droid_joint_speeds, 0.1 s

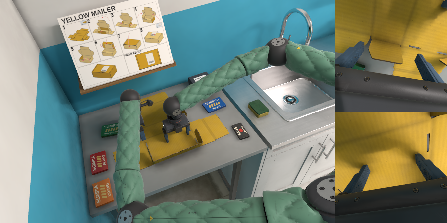R joints 88 -2 -104 78 90 -76 92, 736 291 15, 0 0 -100, -20 -98 0, 98. L joints 59 51 -54 88 70 -99 -72, 852 431 56, 0 0 -100, -98 19 0, 109. Torso joints 740. Base. Camera 70 628 956, 64 -29 -71, -52 -84 -12

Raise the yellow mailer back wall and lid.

[0.00, 0.00, 0.00, 0.00, 0.00, 0.00, 0.00, 0.10, -0.11, 0.04, -0.01, 0.00, -0.03, 0.11, -0.03, 0.01, 0.001, 0.000, 0.000, 0.00]
